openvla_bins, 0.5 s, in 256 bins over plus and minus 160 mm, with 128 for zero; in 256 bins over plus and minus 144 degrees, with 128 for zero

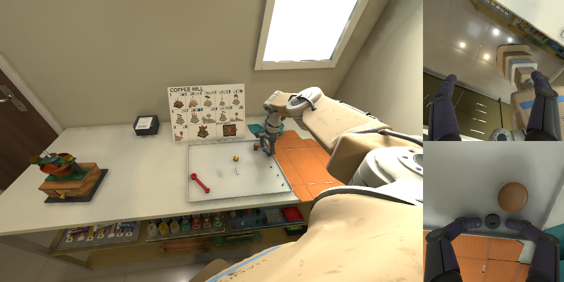R 289 53 821, 0 74 67, -20 -66 73, 35, tips 0 -26 130, 0 26 130. L -415 123 88, 0 75 67, 81 -39 44, 126, tips 0 75 146, 0 -74 147. Base. Head -36 42. Camera 590, 0 -74 -67

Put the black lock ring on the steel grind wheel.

128 128 128 128 128 128 45 128 134 126 128 121 125 128 128 128 128 128 128 255 128 128 128 128 128 128 128 128 128 128 128
